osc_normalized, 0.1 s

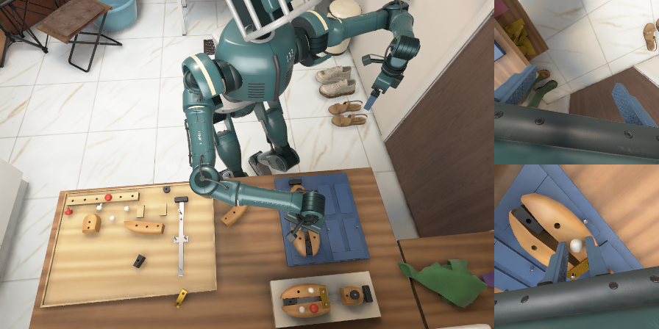R 543 -141 828, 0 0 -100, -83 -56 0, 26. L 317 322 980, -1 0 -100, -39 92 0, 110. Base. Camera 666 -434 1756, -39 25 -89, 51 86 2

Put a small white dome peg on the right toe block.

[0.000, 0.000, 0.000, 0.000, 0.000, 0.000, 0.45, 0.000, 0.000, 0.000, 0.000, 0.000, 0.000, -1.00, 0.000, 0.000, 0.000]
